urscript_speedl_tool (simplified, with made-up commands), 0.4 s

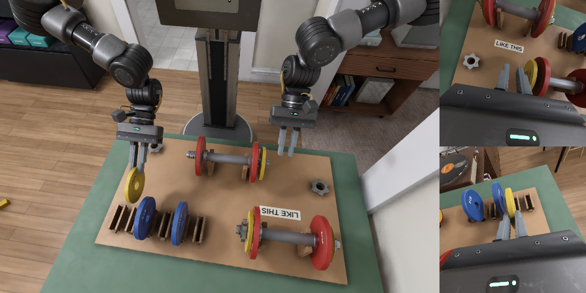R -230 543 293, -12 58 -80, -99 0 15, 11. L 175 525 335, -9 78 -62, -99 -1 13, 16. Camera 1500, -1 83 56, 100 1 0

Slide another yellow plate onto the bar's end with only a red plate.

right: speedl(in_tool([-0.118, -0.116, -0.159, 0.00, -0.16, 0.01]), a=5)
right: rq_move(254)
left: speedl(in_tool([0.004, -0.160, 0.090, 0.03, -0.68, -0.04]), a=5)
left: rq_move(167)
